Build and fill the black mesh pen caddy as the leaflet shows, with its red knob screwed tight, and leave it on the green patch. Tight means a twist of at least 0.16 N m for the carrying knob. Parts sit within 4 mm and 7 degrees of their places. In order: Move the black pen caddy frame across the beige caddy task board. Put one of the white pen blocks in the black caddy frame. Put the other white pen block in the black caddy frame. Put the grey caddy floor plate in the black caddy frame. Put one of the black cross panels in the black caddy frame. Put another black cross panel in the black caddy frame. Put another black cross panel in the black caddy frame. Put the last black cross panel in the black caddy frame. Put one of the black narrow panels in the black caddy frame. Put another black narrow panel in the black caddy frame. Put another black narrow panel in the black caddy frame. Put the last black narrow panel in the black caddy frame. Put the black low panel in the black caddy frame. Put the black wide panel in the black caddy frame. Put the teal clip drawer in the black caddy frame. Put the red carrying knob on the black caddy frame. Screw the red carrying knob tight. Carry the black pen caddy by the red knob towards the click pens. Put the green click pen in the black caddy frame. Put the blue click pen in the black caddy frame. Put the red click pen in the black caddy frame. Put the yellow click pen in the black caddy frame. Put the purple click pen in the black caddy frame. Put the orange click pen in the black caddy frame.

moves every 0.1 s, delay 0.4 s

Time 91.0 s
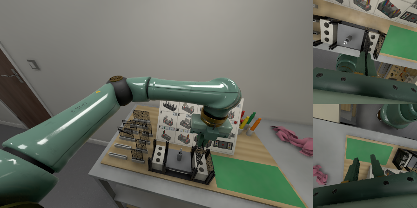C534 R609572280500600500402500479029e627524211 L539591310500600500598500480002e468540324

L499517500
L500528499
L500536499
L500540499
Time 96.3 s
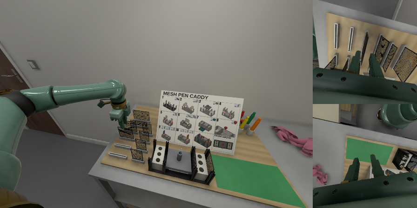C534 R609571280500600500402500479029e627524211 L454607351500600500521500598023e392546312

L500509499
hold
L500500499
L500500499500500500477
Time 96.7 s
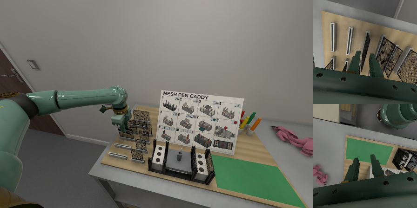C534 R609571280500600500402500479029e627524211 L454615350500600500521500598023e393549312

hold
hold
hold
hold
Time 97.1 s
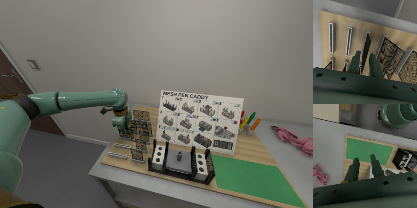C534 R609571280500600500402500479029e627524211 L454617350500600500521500598009e393550313

hold
L500485500
L500469499500499500500
L501458494500497500500
L503455488500494500500
L507460479500488500500
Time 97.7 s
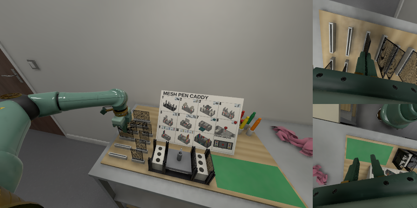C534 R609571280500600500402500479029e627524211 L454616350500600500521500598002e393550312

L512468472500483500500
L517476473499480501500
L521479479499480500500e511481507
L524482483499480500500
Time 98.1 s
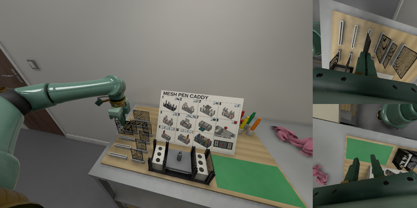C534 R609571280500600500402500479029e627524211 L455599347501600501515499599002e392544311

L525484484500480500500
L525489485500480500500
L525493486500480500500
L525496488500480499500
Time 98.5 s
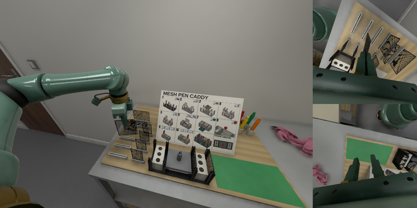C534 R609572280500600500402500479029e627524211 L464588336500600500483500599002e395536313

L526499488500480499500
L526501488500480499500
L526501488500481500500
L526501488501481500500
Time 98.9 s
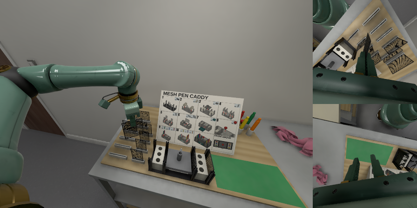C534 R609572280500600500402500479029e627524211 L473585331499600500459499591002e401531316

L526501488501480499500
L526501488500480499500
L526501488500480499500
L526501488500481499500
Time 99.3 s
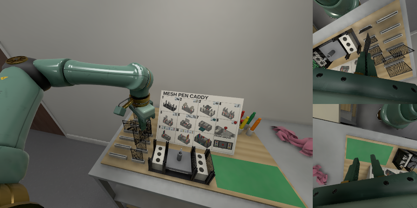C534 R609572280500600500402500479029e627524211 L486586325499600501432499573002e414525321

L526501489500481499500
L526501488500480500500
L525502489500481500500
L520508491501485499500
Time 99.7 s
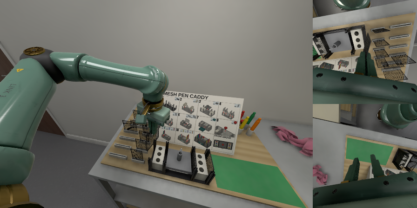C534 R609572280500600500402500479029e627524211 L496586321500600501415499553002e423521322

L513513494501490499500
L505510496
L501503499
hold
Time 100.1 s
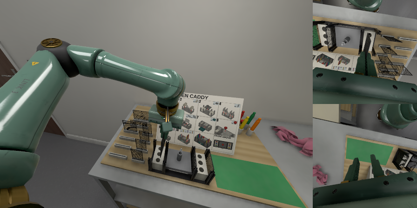C534 R609572280500600500402500479029e627524211 L506588317499600500404499528002e435517323

hold
L499501503499499499500
L498504506498499499500
L498510505
L499516501
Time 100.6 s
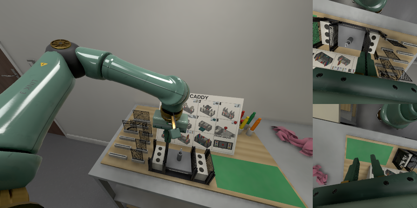C534 R609572280500600500402500479029e627524211 L509591315500600501402499522002e439517323

L500527499
L500537499
L500541499
L500539499
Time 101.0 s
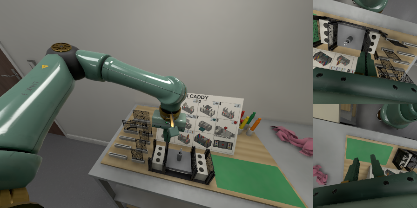C534 R609572280500600500402500479029e627524211 L509594317501600499402501521002e438521325

L500528499
L500517499
L500508499
hold
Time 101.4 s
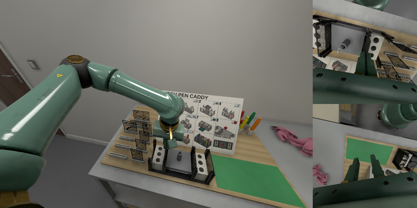C534 R609572280500600500402500479029e627524211 L509607317500600499402500521002e440528327

hold
hold
L499503499500500500511
hold
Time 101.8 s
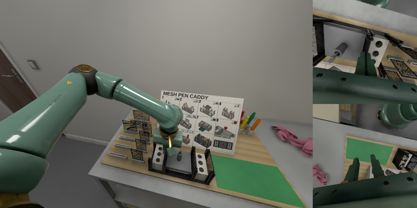C534 R609572280500600500402500479029e627524211 L509615317500600499402501521002e442533328

hold
hold
L500499499
hold
hold
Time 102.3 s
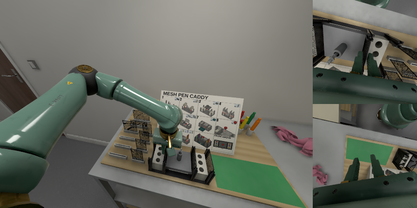C534 R609572280500600500402500479029e627524211 L509616317500600499402500521013e442534328

hold
L500483500
L499468501
L495464504500504500500
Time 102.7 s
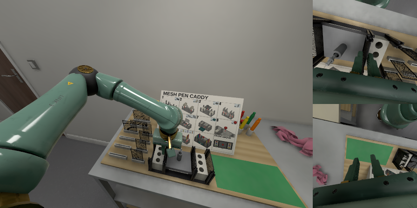C534 R609572280500600500402500479029e627524211 L509616317500600499402501521013e442534328

L489470509500509500500
L483482515500514500500
L479495518500518500510
L478501520500520501500
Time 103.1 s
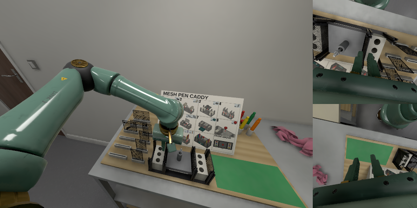C534 R609572280500600500402500479029e627524211 L508608317501600499402501521013e441529327

L477501520500519501500
L477500519500519500500
L477500520500519500500
L478501520500519501500
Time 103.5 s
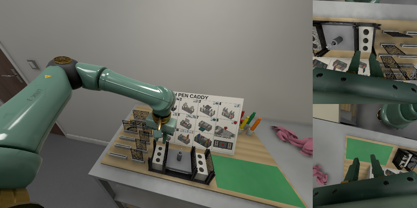C534 R609572280500600500402500479029e627524211 L500602325501600499411501546023e429529326

L478501520500519501500
L478501519500520500500
L477501519500520500500
L477500520500519500500
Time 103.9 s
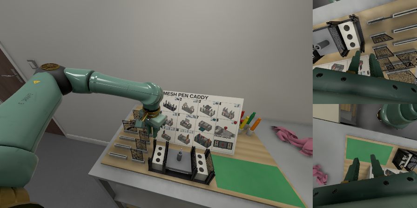C534 R609572280500600500402500479029e627524211 L492602332501600499425501566023e422532325

L478500520501519500500
L478501519501519500500
L478501519500519501500
L478500520500519501500
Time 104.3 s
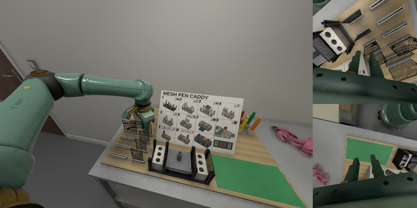C534 R609572280500600500402500479029e627524211 L482603341500600499447501585023e413536323

L478500520500520500500
L478501519500520500500
L477501520501519500500
L477500520501519500500
